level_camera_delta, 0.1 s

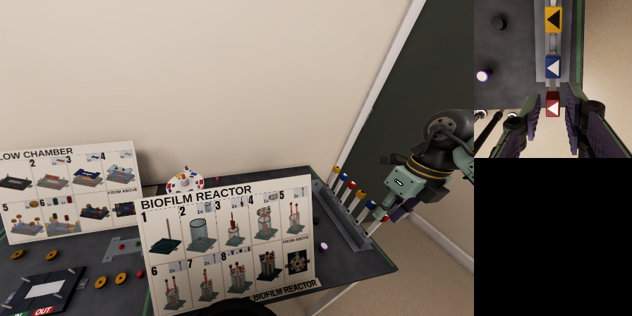R 398 375 259, 0 100 0, 99 0 14, 26. Base. Camera 544, 0 60 80, 100 0 0

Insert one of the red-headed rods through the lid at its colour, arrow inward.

R500500500500500500474 B500500500
